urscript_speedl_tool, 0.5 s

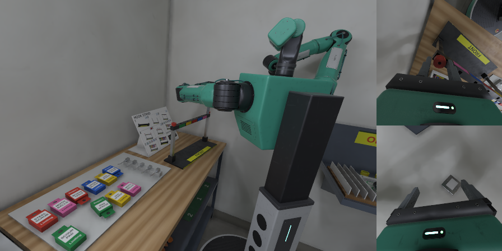R 614 57 1165, 69 58 44, -67 74 9, 110. L 192 334 1413, 0 100 0, -13 0 -99, 41. Base. Camera 608, 3 31 95, 100 -9 0

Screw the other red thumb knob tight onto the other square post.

speedl(in_tool([0.000, 0.000, 0.000, 0.00, 0.00, 0.00]), a=5) # right
rq_move(0) # right
speedl(in_tool([-0.001, -0.001, 0.000, 0.01, 0.00, -0.01]), a=5) # left
rq_move(253) # left
set_base([0.000, 0.000, 0.000])
